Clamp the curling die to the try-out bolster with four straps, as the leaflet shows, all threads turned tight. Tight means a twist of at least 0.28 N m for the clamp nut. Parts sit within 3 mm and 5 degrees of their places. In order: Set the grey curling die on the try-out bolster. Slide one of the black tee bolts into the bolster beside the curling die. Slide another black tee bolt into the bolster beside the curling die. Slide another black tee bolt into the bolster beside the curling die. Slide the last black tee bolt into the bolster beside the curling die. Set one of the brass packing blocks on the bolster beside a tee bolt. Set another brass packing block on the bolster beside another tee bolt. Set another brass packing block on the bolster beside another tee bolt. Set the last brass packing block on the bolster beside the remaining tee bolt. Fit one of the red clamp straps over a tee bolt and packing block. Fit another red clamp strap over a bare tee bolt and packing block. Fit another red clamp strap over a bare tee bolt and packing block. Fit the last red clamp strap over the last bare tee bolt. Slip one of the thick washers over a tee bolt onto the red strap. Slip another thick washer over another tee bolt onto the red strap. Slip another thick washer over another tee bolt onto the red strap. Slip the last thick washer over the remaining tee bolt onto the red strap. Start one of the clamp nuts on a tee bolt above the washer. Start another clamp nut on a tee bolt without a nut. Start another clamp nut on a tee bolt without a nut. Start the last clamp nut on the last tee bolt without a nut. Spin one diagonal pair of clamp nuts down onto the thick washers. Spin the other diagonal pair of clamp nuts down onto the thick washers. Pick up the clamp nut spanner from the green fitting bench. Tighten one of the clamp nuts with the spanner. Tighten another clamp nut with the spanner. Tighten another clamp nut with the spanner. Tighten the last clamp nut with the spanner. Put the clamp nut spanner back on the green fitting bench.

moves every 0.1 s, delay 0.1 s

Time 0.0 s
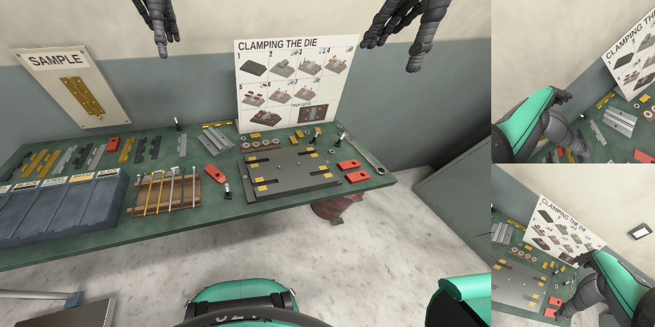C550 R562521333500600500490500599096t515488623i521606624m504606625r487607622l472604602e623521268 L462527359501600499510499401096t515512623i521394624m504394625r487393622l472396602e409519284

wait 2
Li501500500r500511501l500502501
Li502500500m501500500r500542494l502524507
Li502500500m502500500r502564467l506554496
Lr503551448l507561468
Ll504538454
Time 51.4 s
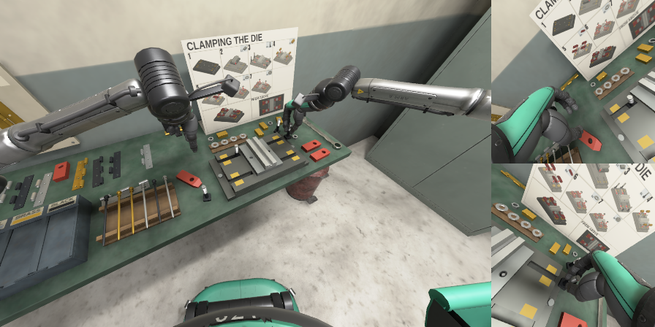C550 R542590368500600500453500588001t515537624i524554626m506554625r490541557l478541552e611528286 L469574333500600499540499408031t515476624i524431625m506430625r490459566l479461559e402546279

R500507500
R500504500
Rr500502499
hold
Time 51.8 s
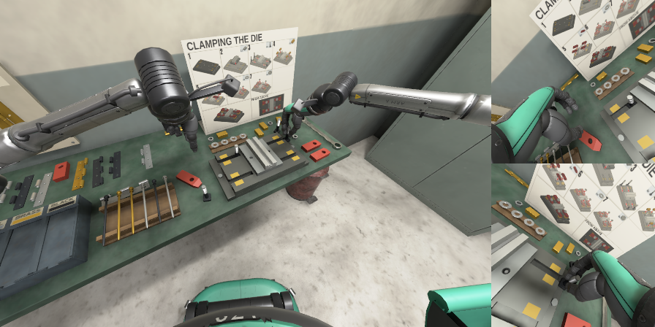C550 R541592368500600500452500588001t515537624i524554626m506553625r490542556l478542551e611529286 L469574334500600499540500408031t515476624i524431625m506430625r490459566l479461559e402546279

hold
R501500500500498500500
R501499500500497500500
R500498500500496500500
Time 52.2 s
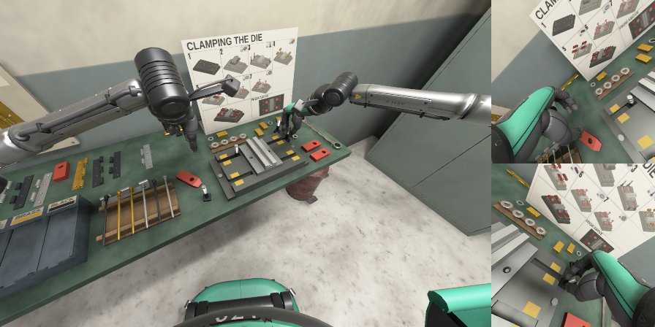C550 R542592368500600500451500587001t515537624i524554626m506553625r490543556l478542551e611529286 L469574334500600499540500408031t515476624i524431625m506430625r490459566l479461559e402546279

R499497499500496500500
R497497498
R495498497500499500500
R493500496
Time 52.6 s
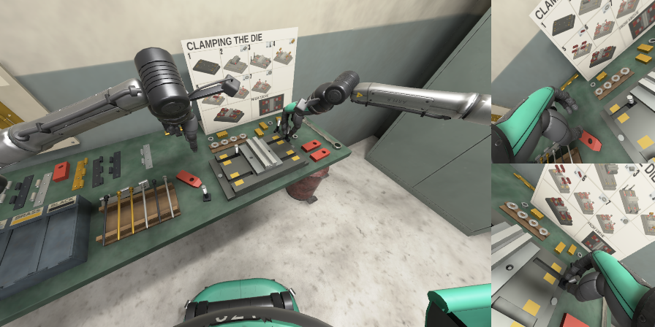C550 R541591368500600500447500585001t515537624i524554626m506553625r490543556l478542551e611529286 L469574333500600499540499408031t515476624i524431625m506430625r490459566l479461559e402546279

R492501496
R491502495
R491500495
R493500496
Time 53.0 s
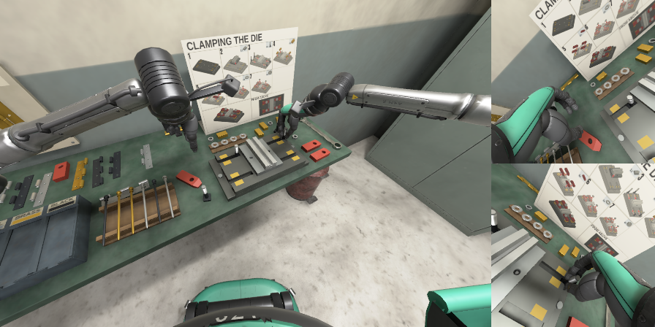C550 R538592366500600500447500585001t515537624i525554626m506553625r490543556l478542551e611529286 L469574333500600499540499408031t515476624i524431625m506430625r490459566l479461559e402546279

R495500497
hold
hold
hold
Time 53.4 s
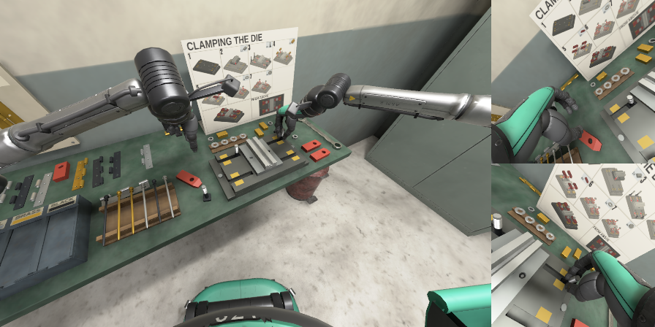C550 R536592365500600500447500585001t515537624i525554626m506553625r490543556l478542551e610529287 L469574334500600499540500408031t515476624i524431625m506430625r490459566l479461559e402546279

R497500498e499497501
R494500496e498497502
R488500494e497498503
R484500491e496499504
R481500489e493498506
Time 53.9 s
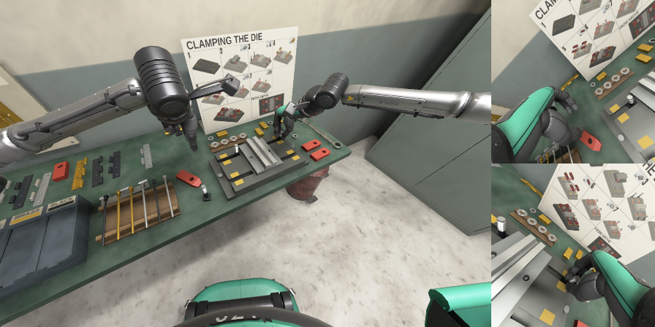C550 R533592363500600500447500585001t515537624i525554626m506553625r490543556l478542551e610528287 L469574333500600499540499408031t515476624i524431625m506430625r490459566l479461559e402546279

R481499489
R483499491
R487500493
R491499496
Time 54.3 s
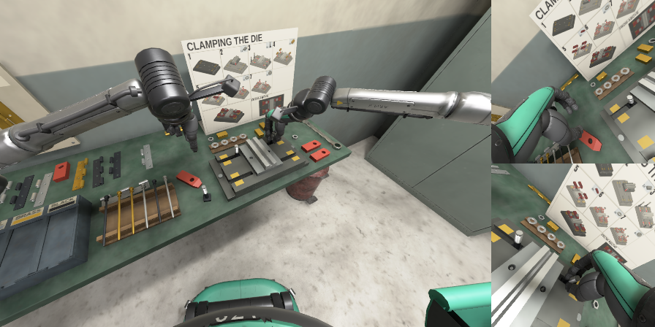C550 R526592360500600500447500585001t515538624i525554626m506554625r490543556l478542551e607528290 L469574334500600499540499408031t515476624i524431625m506430625r490459566l479461559e402547279

R496499498
R499499499
R499499499
hold
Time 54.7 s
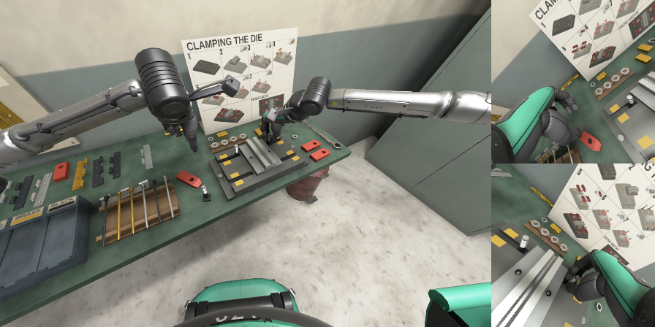C550 R524592358500600500447500585001t515538624i525554626m506553625r490543556l478542551e606528290 L469574334500600499540499408031t515476624i524431625m506430625r490459566l479461559e402546279

hold
Rt500505498i499497499m500498499 L500499499500503500500
Rt500501500i500501500m500499500 L500499499500506500500
Rt500499500m500501500 L500500500500507500500
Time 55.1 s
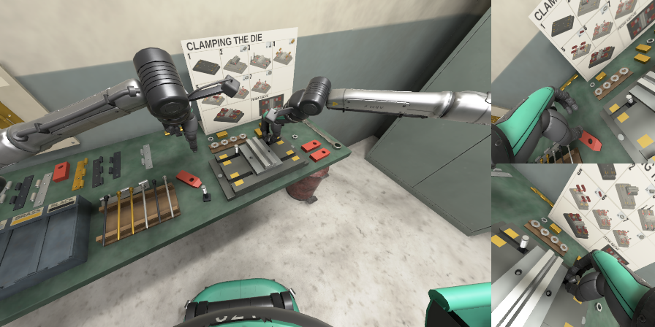C550 R524592358500600500447500585002t515537624i525554626m506553625r490543556l478542551e606528290 L469574333500600499537500407031t515476624i524431625m506430625r490459566l479461559e402546279

R499498499t500499500i500502500m500502500 L499500500500508500500
R499494499t500498500i500502500m500503500 L499500500500508500500
R499489500t500498500i500503500m500503500 L500499499500507500500
R500483501500502500500t500492500i501511500m500510500r500498504l500499503
